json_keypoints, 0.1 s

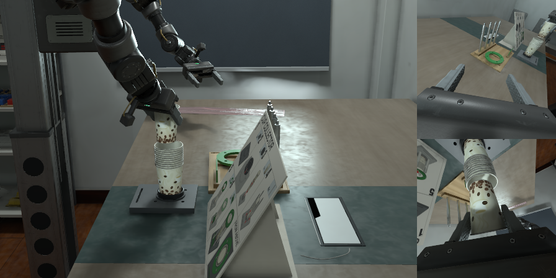R 292 -283 244, 30 65 -70, -89 46 5, 60. L 426 324 194, 40 -86 -31, -91 -42 2, 88. Base. Camera 352 -1556 625, 4 94 -33, 100 -4 -1
{"right": {"points": [256.7, -361.0, 327.7, 328.0, -301.5, 241.8, 256.8, -264.9, 245.5]}, "left": {"points": [378.9, 427.6, 231.6, 377.4, 301.2, 194.8, 475.3, 346.7, 193.1]}, "base": [0.0, 0.0, 0.000]}

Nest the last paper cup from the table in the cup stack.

{"right": {"points": [263.0, -348.8, 328.1, 330.9, -286.7, 241.4, 259.3, -253.0, 245.7]}, "left": {"points": [379.0, 427.7, 231.8, 377.5, 301.4, 194.9, 475.4, 346.9, 193.2]}}
